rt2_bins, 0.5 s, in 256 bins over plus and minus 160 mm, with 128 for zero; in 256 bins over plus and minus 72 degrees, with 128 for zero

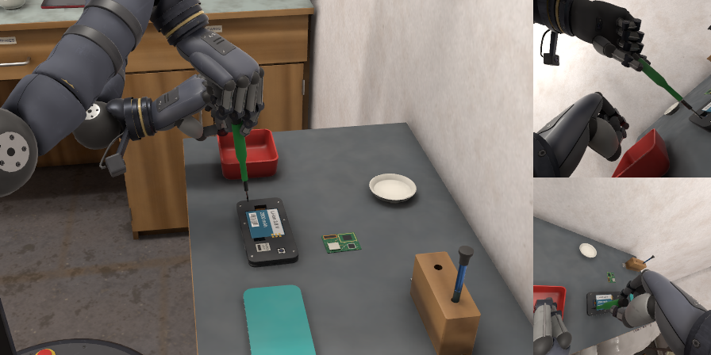R 410 -51 1024, 2 -9 -100, 93 -37 5, 3, tips 21 33 124, 17 58 125, 6 45 63, -10 43 56, -22 42 50. L 405 64 962, 84 25 -49, -51 3 -86, 0, tips 21 -44 80, 18 -48 125, 6 -43 74, -10 -40 67, -22 -39 60. Base. Camera 509 -868 1489, -6 83 -56, 100 7 -1

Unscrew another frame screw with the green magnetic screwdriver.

0 128 128 128 128 128 128 255 125 127 129 128 129 129 128 128 128 128 128 128 128 128 128 128 128 128 128 128 128 255 128 128 128 128 128 128 128 128 128 128 128 128 128 128 128 128 128 128
